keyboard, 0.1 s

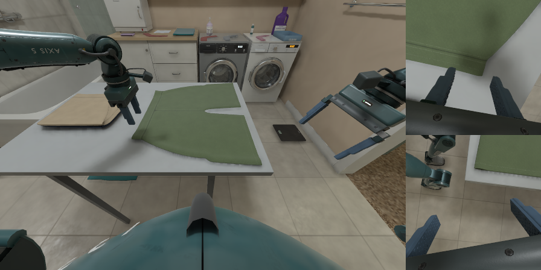R 316 257 253, -42 91 -1, -31 -14 94, 110. L -248 297 396, 0 100 0, 0 0 -100, 55. Base. Head 0 45. Camera 1197, 0 71 71, 100 0 0

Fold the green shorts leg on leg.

R> a17 f4 w5 k2 e2 l1
